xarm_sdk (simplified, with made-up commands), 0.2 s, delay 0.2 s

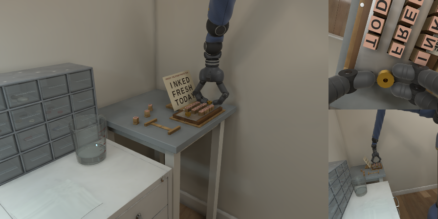R -137 -990 28, -2 0 -100, 70 -71 -1, 23, tips 0 -23 158, 15 22 160, -15 23 160. Base. Camera 445 -89 409, -34 -87 -36, -93 37 -1
arm.set_servo_cartesian([-136.9, -990.3, 27.9, -179.6, 0.8, 44.5])
arm.set_gripper_position(129)
arm.move_thumb(0.0, -23.3, 157.7)
arm.move_index(15.2, 22.1, 159.5)
arm.move_middle(-15.2, 22.7, 159.9)
base.move(0.0, 0.0, 0.0)

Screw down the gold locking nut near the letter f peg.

arm.set_servo_cartesian([-136.9, -989.9, 39.5, -179.6, 0.8, 44.5])
arm.set_gripper_position(140)
arm.move_thumb(0.0, -24.6, 158.7)
arm.move_index(15.2, 22.5, 159.5)
arm.move_middle(-15.2, 23.2, 159.8)
